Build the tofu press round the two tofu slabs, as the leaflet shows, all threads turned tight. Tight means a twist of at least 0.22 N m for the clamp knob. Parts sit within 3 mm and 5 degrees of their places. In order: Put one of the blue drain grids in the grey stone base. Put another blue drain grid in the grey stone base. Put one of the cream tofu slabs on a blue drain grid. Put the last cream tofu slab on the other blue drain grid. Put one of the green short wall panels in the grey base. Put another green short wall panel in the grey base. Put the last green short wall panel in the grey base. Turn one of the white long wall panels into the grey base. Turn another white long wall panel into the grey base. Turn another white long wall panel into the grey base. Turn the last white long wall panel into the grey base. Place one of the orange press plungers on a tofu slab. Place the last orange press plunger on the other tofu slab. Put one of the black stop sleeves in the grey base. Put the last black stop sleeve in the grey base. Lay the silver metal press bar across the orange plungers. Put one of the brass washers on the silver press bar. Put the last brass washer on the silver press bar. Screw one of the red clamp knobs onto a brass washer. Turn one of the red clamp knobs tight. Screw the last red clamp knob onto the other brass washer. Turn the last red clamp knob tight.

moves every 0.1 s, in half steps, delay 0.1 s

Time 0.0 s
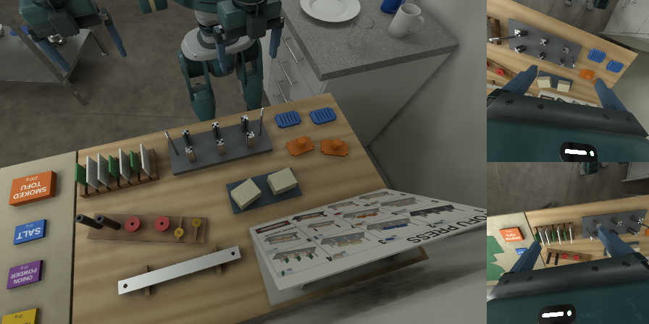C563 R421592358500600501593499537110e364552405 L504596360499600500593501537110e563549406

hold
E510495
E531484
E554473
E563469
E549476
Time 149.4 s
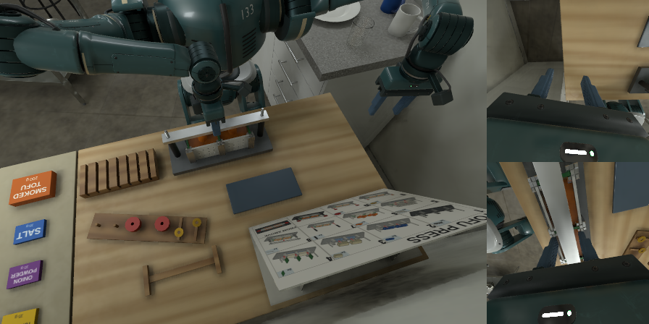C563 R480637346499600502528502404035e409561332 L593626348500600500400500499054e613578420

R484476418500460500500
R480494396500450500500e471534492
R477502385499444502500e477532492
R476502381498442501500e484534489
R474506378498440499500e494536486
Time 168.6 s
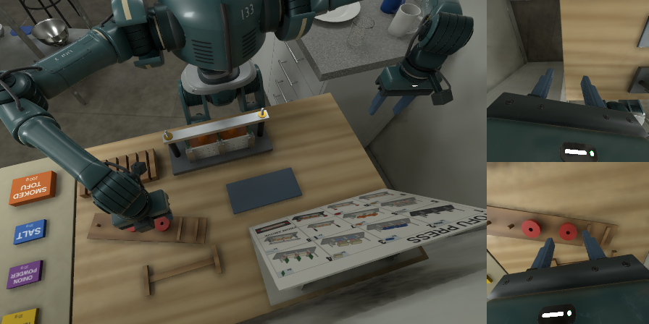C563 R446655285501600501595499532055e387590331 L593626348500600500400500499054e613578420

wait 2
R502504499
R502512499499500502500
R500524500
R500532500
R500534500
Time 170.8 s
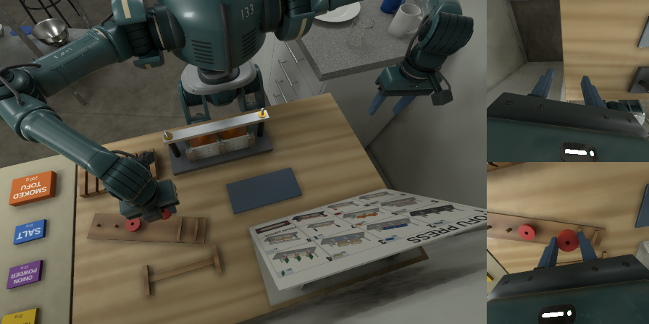C563 R453646292500600500595500532038e389586331 L593626348500600500400500499054e613578420

R562410566500502500500
R566416569
R574434577e543452494
R580454583e555454491
R585474589501502498500e562464488
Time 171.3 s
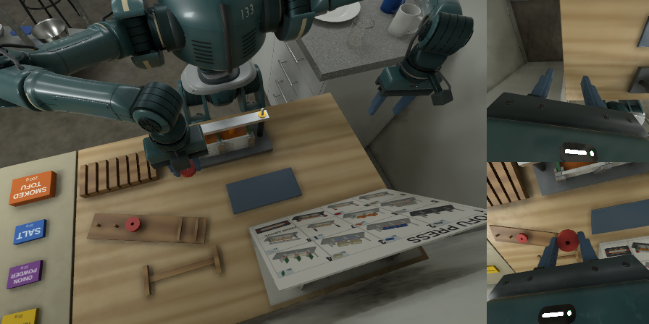C563 R473626313499600500595501530038e400574329 L593626348500600500400500499054e613578420

R587492589e570472487
R587500589502502499500e580474488
R588502592e588474492
R588502592501502498500e594474500
R586500591
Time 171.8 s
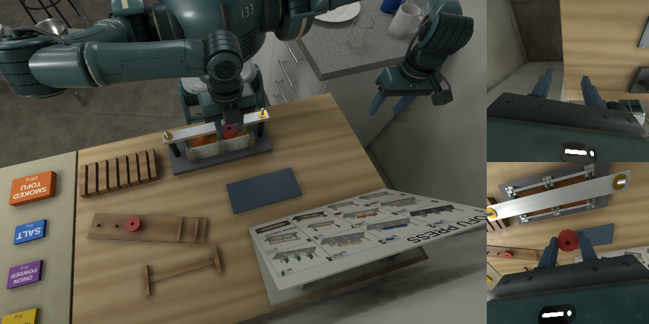C563 R497625338500600500596500528038e423566326 L593626348500600500400500499054e613578420

R584500586
R577502580501502498500
R556512558
R535520537
R517514515
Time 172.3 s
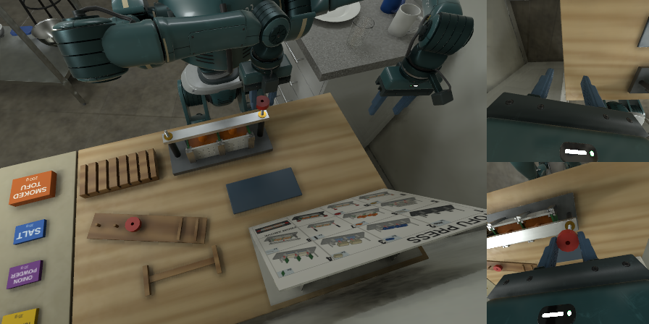C563 R514627356500600500596500527038e445563330 L593626348500600500400500499054e613578420

hold
hold
R500500500
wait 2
R498500499
R495502496502500501500
R493504496
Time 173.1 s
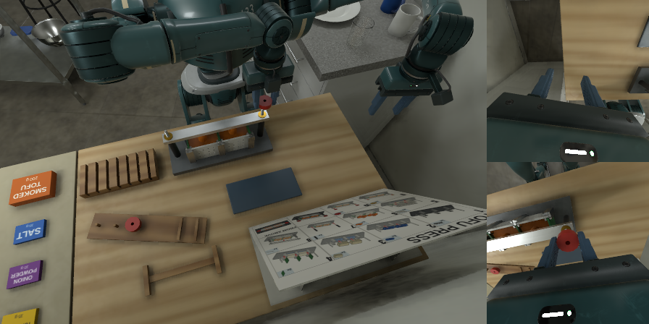C563 R515628357500600500596500527038e445563329 L593626348500600500400500499054e613578420

R494508498
R498508499e501496502
R500508500
R500510500
R500512500
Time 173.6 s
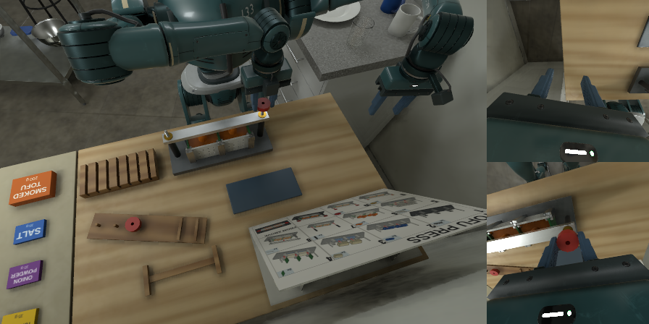C563 R514630356500600501596500527038e445564329 L593626348500600500400500499054e613578420

R500510500
R500510500
R500510500
R500510500
R500510500
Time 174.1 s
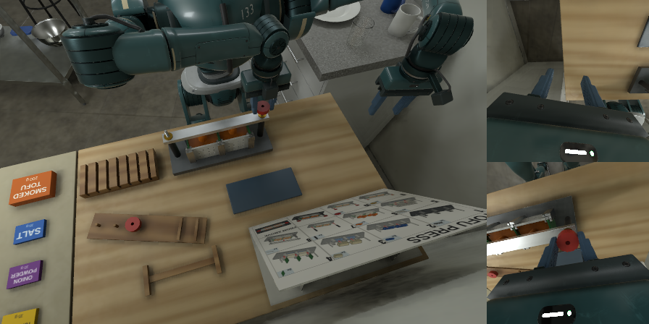C563 R514633356500600501596500527038e445565328 L593626348500600500400500499054e613578420

R500510500
R500508500
R500508500
R500508500
R500506500
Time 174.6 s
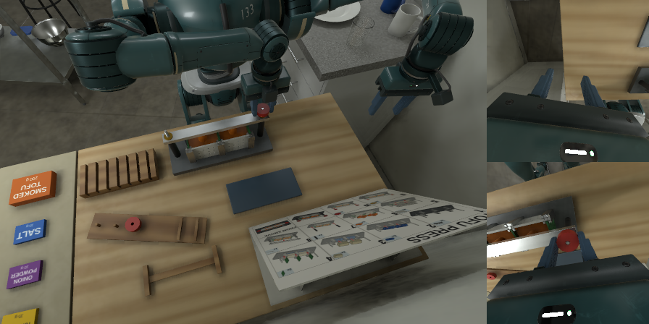C563 R514635356500600501596500527038e446566328 L593626348500600499400500499054e613578420

R500500500
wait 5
R500500500500500500510
hold
hold
hold
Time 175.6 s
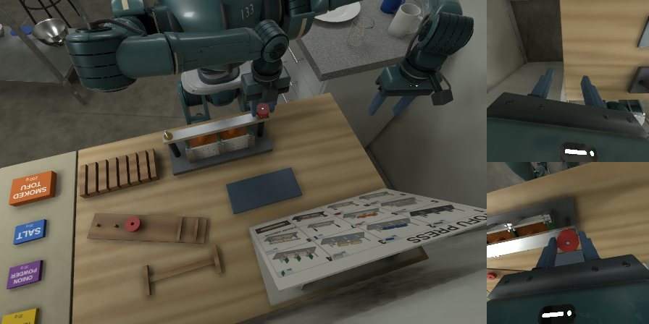C563 R514635356500600501596500527048e446566328 L593626348500600500400500499054e613578420

R500498500 L498498499
R500486500 L487488501
R498470499500500500506 L472478503500498500500
R488466492 L440482506500494500500
R476470481500502500500 L410494510500490500500
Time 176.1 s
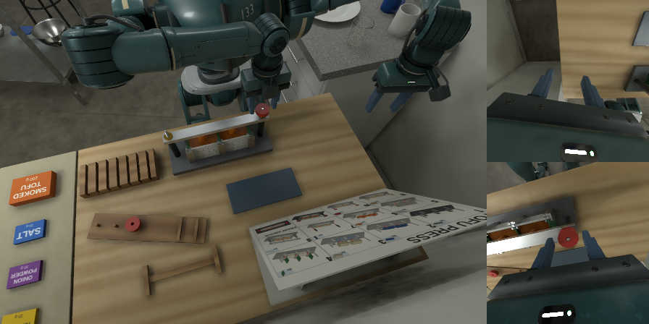C563 R513630356500600501596500527054e444564328 L586623349500600499400500497054e612575419

R451482459 L389500510500488500500e482464468
R428494440500504500500 L378500511500488500500e474454459
R414500430 L374500510500488500500e467452449
R409500424498504501500 L374502510499488502500e458450442
R408498422498504501500 L376502513499488502500e449448438
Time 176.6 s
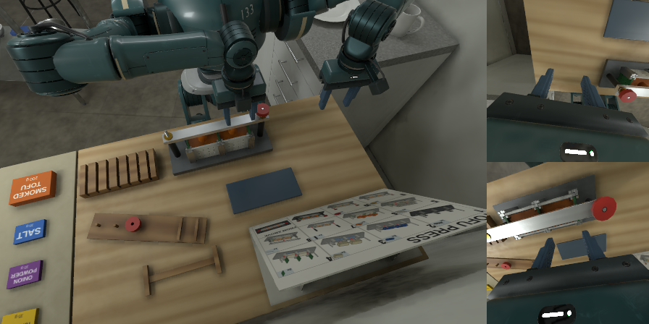C563 R493627340500600500597500524054e420567326 L553623352501600500401501485054e604563406

R405500423499504502500 L374500512499488502500e438446434
R403500423499506502500 L374502512499488502500e427446434
R405500423 L378502511499488502500e420452438
R407500424499504502500 L398504508499490502500e427464448
R405500423499506502500 L421508507499492502500e441476460
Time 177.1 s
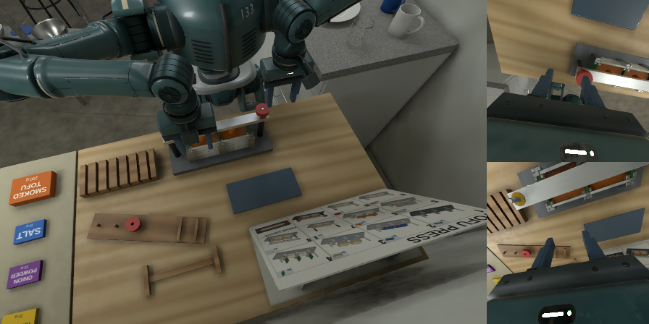C563 R467627318500600500598500520054e393575331 L520623355501600500403501474054e584549389

R407498424 L455518504e464492473
R409500424500504500500 L483528501e487502482
R409510424499506502500 L496522499e496504491
R409524426
R416546430498504499500
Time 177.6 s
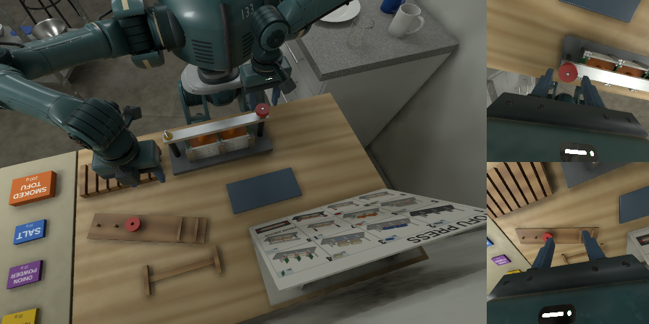C563 R441630297500600500599500516054e379582339 L514628356500600500404500473054e579549385

R424568437498504499500
R438586447499504502500e489528503
R456592458e494524500
R474574474
R491548489
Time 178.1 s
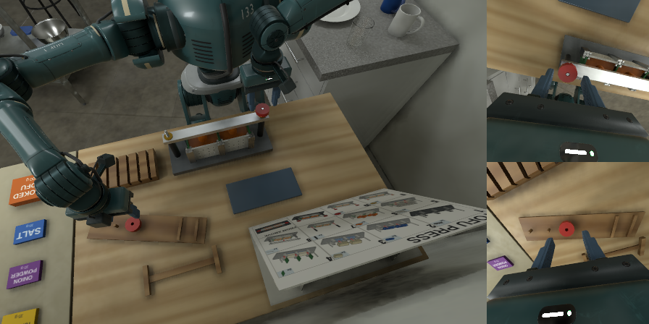C563 R426651285500600500599500513054e376590340 L514628356500600499404500473054e579548385

R499524498
R502508501
hold
hold
hold
R502504499500496500500 L502504501
